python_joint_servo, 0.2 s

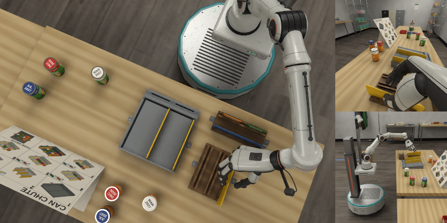R joints -29 38 60 -77 94 111, 801 187 106, 56 0 -83, 0 -100 0, 28, tips 21 42 176, 34 91 178, 9 91 178, -14 57 94, -30 55 84. Torso joints 338. Base. Camera 824 -67 1220, -15 -6 -99, -40 91 1
arm.servo_j([-0.503, 0.665, 1.050, -1.350, 1.643, 1.940])
arm.gripper.move(0.028)
arm.move_thumb(0.021, 0.042, 0.176)
arm.move_index(0.034, 0.091, 0.178)
arm.move_middle(0.009, 0.091, 0.178)
arm.move_ring(-0.014, 0.057, 0.094)
arm.move_little(-0.030, 0.055, 0.084)
torso.move(0.338)
base.move(0.000, 0.000, 0.000)

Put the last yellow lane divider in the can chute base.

arm.servo_j([-0.501, 0.674, 1.067, -1.343, 1.614, 1.967])
arm.gripper.move(0.018)
arm.move_thumb(0.021, 0.046, 0.176)
arm.move_index(0.034, 0.085, 0.178)
arm.move_middle(0.009, 0.086, 0.178)
arm.move_little(-0.031, 0.055, 0.085)
